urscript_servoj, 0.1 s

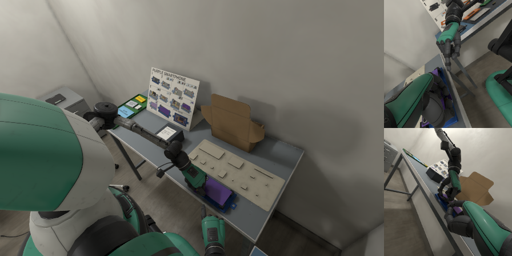R joints -26 72 -28 137 134 13 -99, 282 -109 13, 32 33 -89, 61 64 46, 0, tips 33 78 95, 29 110 121, 6 40 64, -9 38 59, -22 37 54. L joints 80 47 -105 117 80 -36 -16, 345 15 19, -3 -1 -100, -10 99 -1, 3, tips 17 -33 107, 19 -58 108, 7 -44 65, -10 -41 59, -21 -41 53. Torso joints 270. Base. Camera 124 -321 760, 45 58 -67, 70 -70 -14
servoj([-0.4564, 1.2627, -0.4946, 2.3916, 2.3468, 0.2213, -1.7264]) # right
rq_move(255) # right
set_thumb([0.033, 0.078, 0.095]) # right
set_index([0.029, 0.110, 0.121]) # right
set_middle([0.006, 0.040, 0.064]) # right
set_ring([-0.009, 0.038, 0.059]) # right
set_little([-0.022, 0.037, 0.054]) # right
servoj([1.4035, 0.8142, -1.8341, 2.0375, 1.3974, -0.6252, -0.2783]) # left
rq_move(248) # left
set_thumb([0.017, -0.033, 0.107]) # left
set_index([0.019, -0.058, 0.108]) # left
set_middle([0.007, -0.044, 0.065]) # left
set_ring([-0.010, -0.041, 0.059]) # left
set_little([-0.021, -0.041, 0.053]) # left
set_torso([0.270])
set_base([0.000, 0.000, 0.0000])

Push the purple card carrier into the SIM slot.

servoj([-0.3254, 1.0904, -0.6869, 2.3521, 2.3963, 0.2913, -1.8998]) # right
set_thumb([0.033, 0.078, 0.094]) # right
set_middle([0.005, 0.040, 0.065]) # right
set_ring([-0.010, 0.037, 0.059]) # right
set_little([-0.022, 0.037, 0.055]) # right
servoj([1.4036, 0.8111, -1.8329, 2.0332, 1.4022, -0.6254, -0.2835]) # left
rq_move(253) # left
set_thumb([0.017, -0.037, 0.105]) # left
set_index([0.018, -0.055, 0.106]) # left
set_ring([-0.010, -0.042, 0.058]) # left
set_base([0.000, 0.000, -0.0002])
